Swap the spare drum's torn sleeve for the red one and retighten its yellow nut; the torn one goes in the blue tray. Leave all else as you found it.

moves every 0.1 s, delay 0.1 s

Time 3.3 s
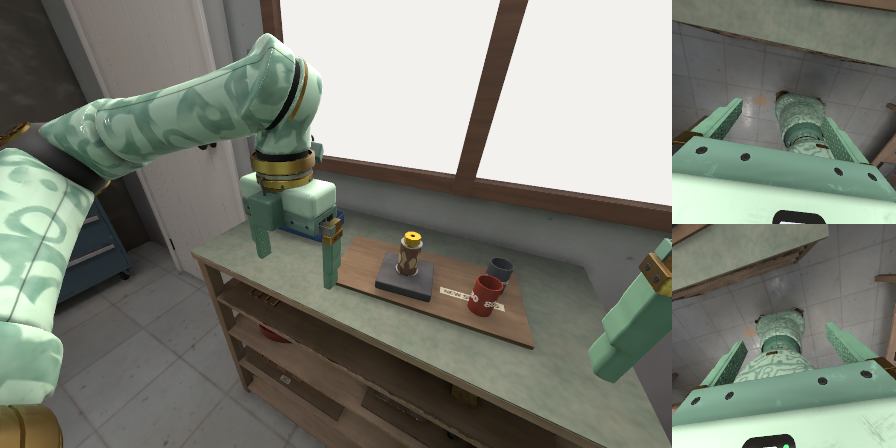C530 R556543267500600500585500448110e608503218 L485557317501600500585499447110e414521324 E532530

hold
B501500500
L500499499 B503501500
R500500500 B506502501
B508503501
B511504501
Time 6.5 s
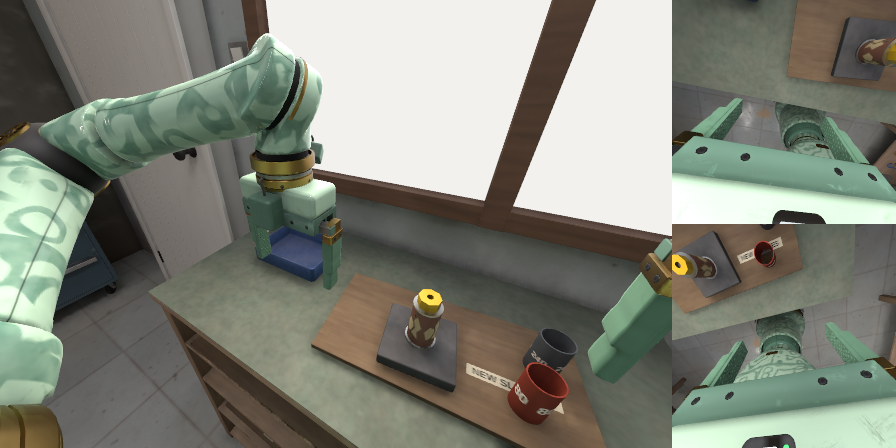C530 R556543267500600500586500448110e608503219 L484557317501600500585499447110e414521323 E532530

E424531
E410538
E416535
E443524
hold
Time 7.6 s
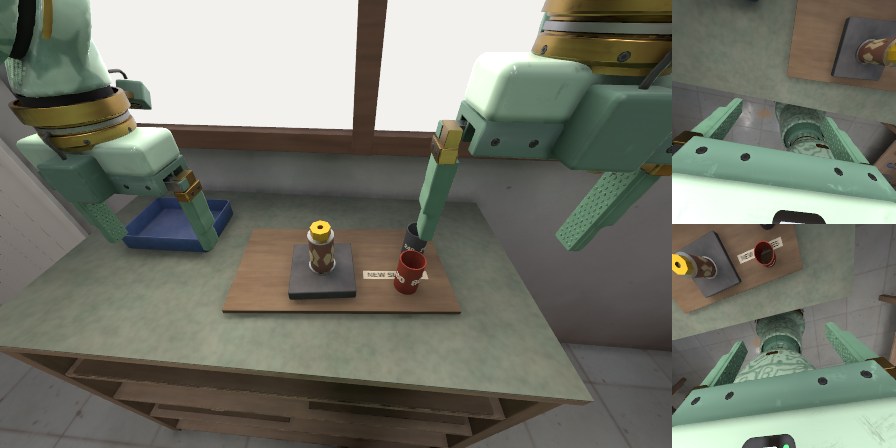C541 R533539290500600500600500491110e601499269 L447553304501600500599499490110e381517278 E506541

R495502504500526500460 L494500511500500500460
R492504507500539500460 L488500523500500500460
R490505508500546500478 L483500532500500500489
R487507511500549500500 L480500539
R485508515501550500500 L478500543500500501500
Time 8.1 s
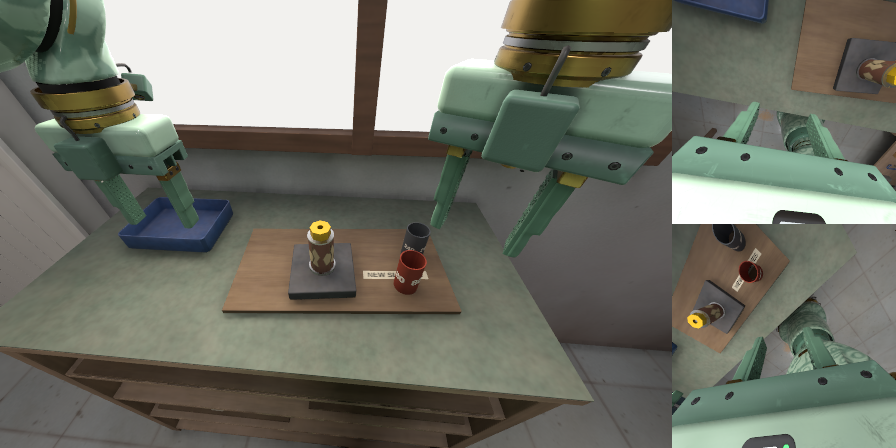C541 R530541293500600499576499435052e598500272 L441553315501600500599499490066e381519279 E506541

R483510517501550500500 L478500541
R481510518501550501500 L481500537
R480511519500550501500 L486500526
R479511520500550500500 L491500516
R479511519501550500500 L496499507
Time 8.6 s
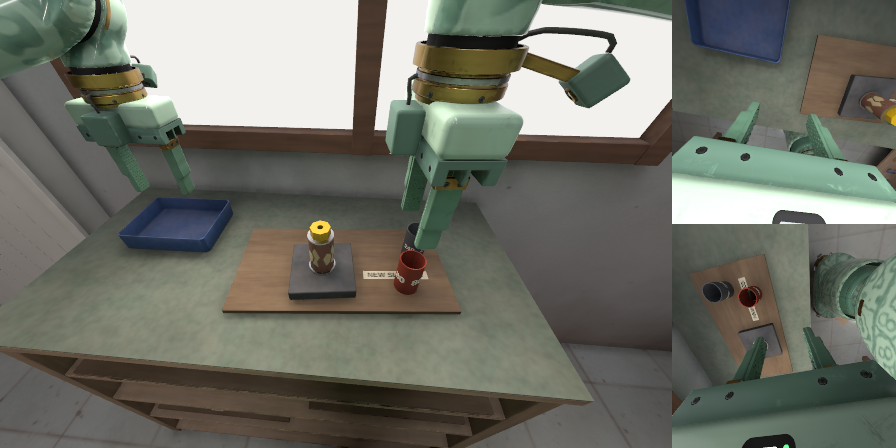C541 R520547303500600499492499400052e589504280 L432553333500600499599499490066e384521283 E506541

R479511519501550500500 L499499502
R480512520501551500500
R480512520501550500500
R479511520501550501500e477516513 Le500499500
R479511519501550501500
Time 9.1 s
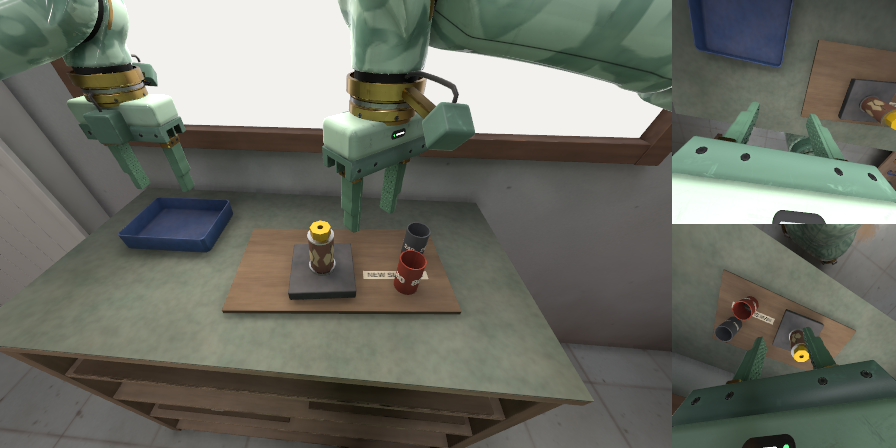C541 R509553314501600500415500447052e576509287 L431553335500600500599500490066e384521284 E506541

R480511519500550500500
R481510518500551500500
R482510517501551500500
R483509516501550500500
R486507513501550500500
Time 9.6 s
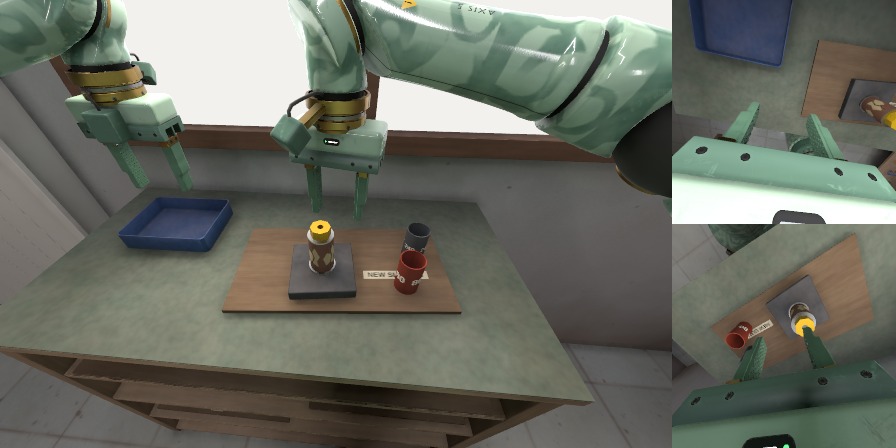C541 R498559323500600499407501537052e563516292 L431552334500600500599500490066e384521283 E506541

R489505510501548500500
R492504507501542500500e489512503
R494503505501532500500
R497502503500518500500
hold
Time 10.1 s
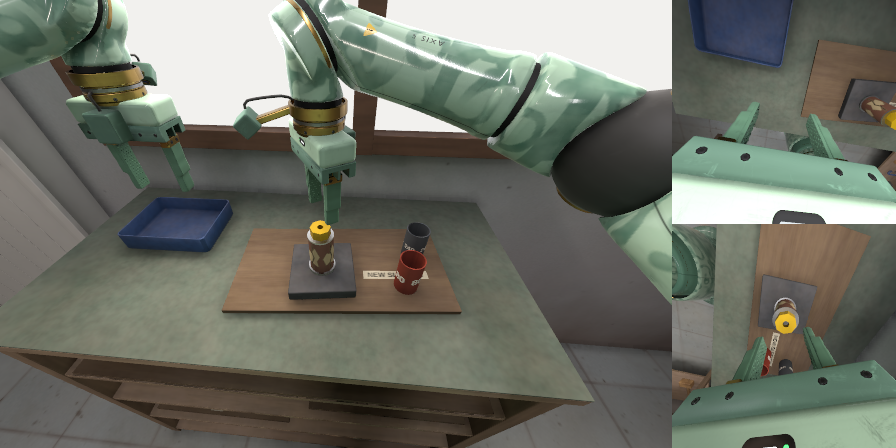C541 R493562328501600500457500590052e555521294 L431553334500600500599500490066e384521283 E506541

hold
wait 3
R500499499
R500498499 L500498499
hold
hold
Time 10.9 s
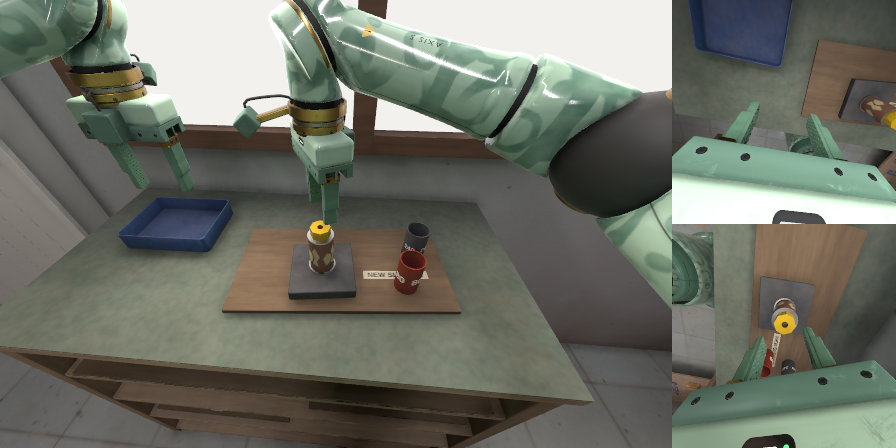C541 R493561328500600500459500591052e555521294 L431552334500600500599500490066e384521283 E506541

hold
R499506499
R498513499500499500500
R497520500
R497524500501499501500
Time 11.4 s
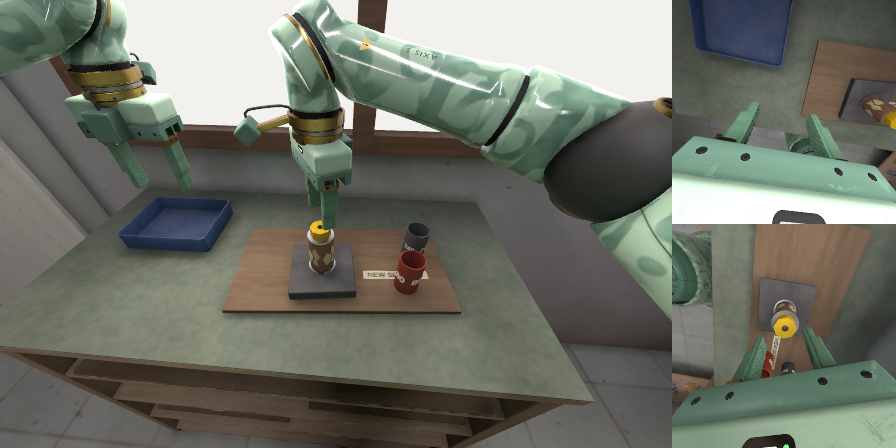C541 R493565328501600500458501591052e555523294 L431552334500600500599500490066e384521283 E506541

R499521499
R500514499
R500506499
hold
hold
